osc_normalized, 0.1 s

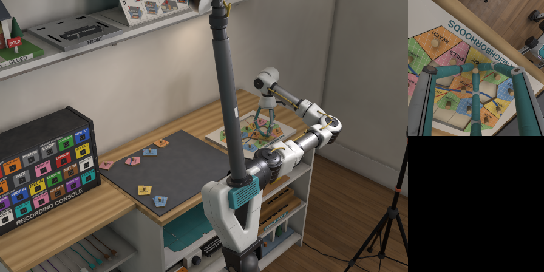R 390 -617 42, -7 6 -100, -7 100 6, 8, tips 0 -11 198, 9 5 198, -9 5 198. Base. Camera -839 1088 1332, 59 -61 -53, -72 -69 0

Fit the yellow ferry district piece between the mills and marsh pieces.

[0.013, -0.004, 0.004, 0.000, 0.000, 0.000, 1.00, 0.000, 0.000, 0.000, 0.000, 0.000, 0.000, 0.000, 0.000, 0.000, 0.000, 0.000, 0.000]
